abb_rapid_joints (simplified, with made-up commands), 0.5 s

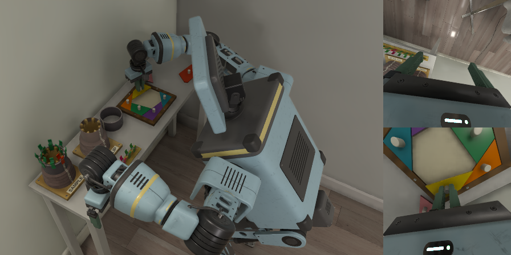R joints 130 32 -86 77 91 -97 74, 626 -207 36, 0 0 -100, 48 88 0, 11. L joints 51 132 3 99 135 -99 9, 370 470 281, 0 0 -100, 0 100 0, 110. Torso joints 235. Base. Camera 5 883 1267, 20 -61 -77, -93 -37 5
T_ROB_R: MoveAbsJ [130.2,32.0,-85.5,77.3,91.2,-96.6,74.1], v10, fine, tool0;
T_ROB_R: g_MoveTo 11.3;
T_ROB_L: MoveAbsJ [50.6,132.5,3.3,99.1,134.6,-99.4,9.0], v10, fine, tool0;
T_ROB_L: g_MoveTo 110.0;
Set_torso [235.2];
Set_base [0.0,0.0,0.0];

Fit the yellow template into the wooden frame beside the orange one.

T_ROB_R: MoveAbsJ [129.5,32.0,-85.7,76.9,90.6,-96.0,73.6], v20, fine, tool0;
T_ROB_R: g_MoveTo 0.3;
Set_base [-0.1,-0.2,0.0];
